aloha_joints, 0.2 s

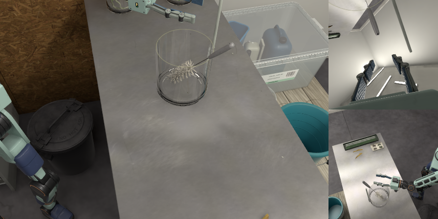R joints -101 55 -51 86 -79 36 144, 505 577 392, 98 18 -8, -17 97 17, 63. Torso joints 445. Camera 847 -155 926, -32 54 -78, 86 51 1
[-1.763, 0.960, -0.898, 1.503, -1.383, 0.625, 2.507, 0.46, 0.445]

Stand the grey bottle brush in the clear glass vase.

[-1.765, 0.957, -0.896, 1.503, -1.376, 0.634, 2.499, 0.46, 0.445]
